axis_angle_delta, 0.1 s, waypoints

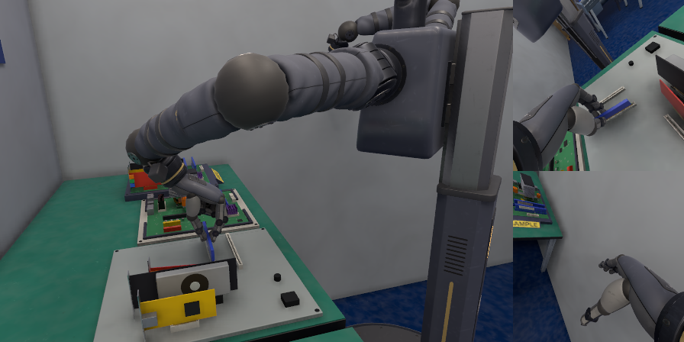R 461 -353 293, 0 0 -100, 100 0 0, 96, tips 15 -12 123, 21 106 124, 4 106 125, -13 107 122, -28 104 102. L 298 446 49, 0 0 -100, 61 79 1, 1, tips 15 -38 124, 24 -54 125, 5 -54 125, -10 -43 56, -22 -42 51. Base. Camera -202 921 388, 59 -76 -29, -80 -60 -3

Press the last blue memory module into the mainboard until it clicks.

right position: 0.0 -0.1 0.0
left position: 1.8 -2.4 1.7; rotation: -0.28 0.93 -0.22 0.2; gripper: 0.0; thumb: 0.3 -2.2 -0.9; index: -0.3 1.1 -0.5; middle: 0.0 1.0 -0.5; ring: 0.0 -0.1 0.0; little: 0.0 0.0 0.0
base: 0.0 0.0 0.0
